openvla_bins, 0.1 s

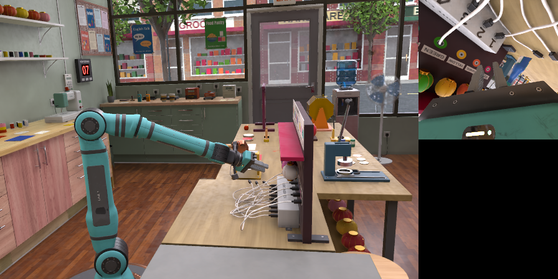R 249 129 1632, 92 30 23, -37 55 75, 22. Camera 611, -4 -98 -22

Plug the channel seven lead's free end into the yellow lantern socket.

125 129 135 135 116 133 51
